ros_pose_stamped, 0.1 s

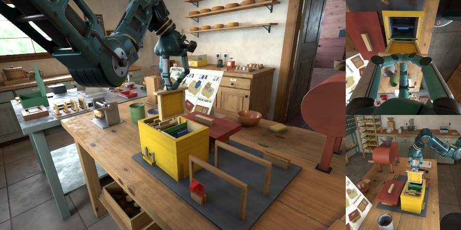R 392 396 296, -3 4 -100, -99 11 3, 5, tips 0 -10 150, 6 4 151, -14 8 152. Base. Camera 247 -202 429, 22 91 -36, 97 -25 -6
pose: {position: {x: 0.3924, y: 0.3955, z: 0.2957}, orientation: {x: -0.667, y: 0.744, z: 0.024, w: 0.001}}
gripper: {position: 0.0052}
thumb: {thumb_x: 0.0000, thumb_y: -0.0097, thumb_z: 0.1502}
index: {index_x: 0.0061, index_y: 0.0035, index_z: 0.1513}
middle: {middle_x: -0.0138, middle_y: 0.0080, middle_z: 0.1523}
base: {forward: 0.0000, left: 0.0000, turn_left: 0.000}

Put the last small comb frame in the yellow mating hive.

pose: {position: {x: 0.3837, y: 0.4121, z: 0.2789}, orientation: {x: -0.666, y: 0.745, z: 0.028, w: 0.005}}
gripper: {position: 0.0000}
thumb: {thumb_x: 0.0000, thumb_y: -0.0066, thumb_z: 0.1481}
index: {index_x: -0.0027, index_y: -0.0014, index_z: 0.1462}
middle: {middle_x: -0.0028, middle_y: 0.0015, middle_z: 0.1465}
base: {forward: 0.0001, left: 0.0000, turn_left: 0.000}
